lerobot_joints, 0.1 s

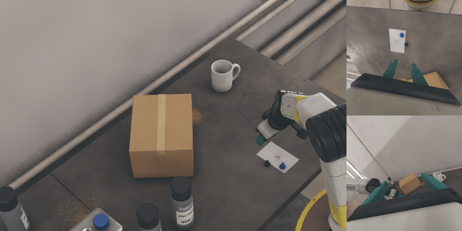R joints 37 -18 -25 138 72 87 70, 382 -260 392, 80 60 -7, 55 -77 -32, 110. L joints 12 7 39 131 -30 27 43, 488 -3 154, 36 -15 -92, 14 98 -11, 44. Camera -197 986 1522, 51 -46 -73, -71 -71 -5
{"right_j1.pos": 37.0, "right_j2.pos": -18.1, "right_j3.pos": -24.8, "right_j4.pos": 138.2, "right_j5.pos": 72.0, "right_j6.pos": 86.9, "right_j7.pos": 70.1, "right_grip.pos": 100, "left_j1.pos": 12.0, "left_j2.pos": 7.3, "left_j3.pos": 39.2, "left_j4.pos": 131.1, "left_j5.pos": -30.4, "left_j6.pos": 27.2, "left_j7.pos": 42.6, "left_grip.pos": 40}

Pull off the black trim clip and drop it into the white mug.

{"right_j1.pos": 37.0, "right_j2.pos": -18.1, "right_j3.pos": -24.9, "right_j4.pos": 138.2, "right_j5.pos": 72.0, "right_j6.pos": 87.0, "right_j7.pos": 70.1, "right_grip.pos": 100, "left_j1.pos": 7.5, "left_j2.pos": 15.1, "left_j3.pos": 36.8, "left_j4.pos": 132.7, "left_j5.pos": -47.0, "left_j6.pos": 25.4, "left_j7.pos": 49.9, "left_grip.pos": 40}
